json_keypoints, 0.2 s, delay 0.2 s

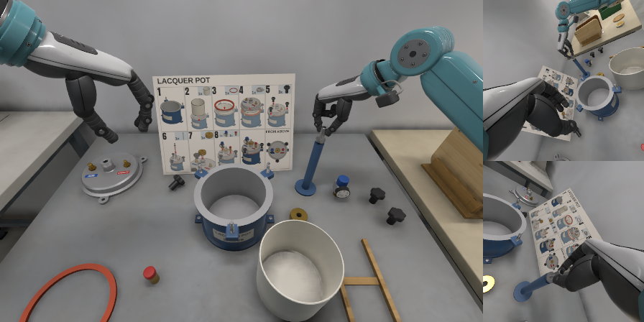R 615 -201 981, 0 0 -100, 71 70 0, 0, tips 16 37 124, 16 57 125, 7 45 63. L 460 177 1093, 0 0 -100, -66 75 0, 30, tips 15 -24 124, 21 -69 125, 4 -70 125. Base. Head 0 44. Camera 181 0 1292, 72 0 -69, 0 -100 0
{"right": {"points": [615.0, -201.0, 1100.7, 608.1, -208.1, 980.7, 622.3, -194.0, 980.7], "thumb": [16.4, 36.5, 124.3], "index": [15.9, 57.4, 125.3], "middle": [6.6, 45.0, 62.9]}, "left": {"points": [459.7, 176.7, 1213.0, 443.4, 195.5, 1092.9, 476.7, 158.0, 1093.0], "thumb": [15.1, -24.1, 124.5], "index": [20.9, -69.0, 125.0], "middle": [4.2, -69.5, 125.2]}, "base": [0.0, 0.0, 0.000], "head": [-0.002, 0.767]}

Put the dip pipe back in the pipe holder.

{"right": {"points": [614.3, -201.0, 1093.0, 607.3, -208.2, 973.0, 621.6, -194.1, 973.0], "thumb": [15.4, 49.5, 119.3], "index": [18.7, 43.8, 119.8]}, "left": {"points": [459.6, 177.0, 1212.9, 443.2, 195.8, 1092.9, 476.6, 158.2, 1093.0], "thumb": [15.3, -23.7, 124.4]}, "head": [-0.002, 0.769]}
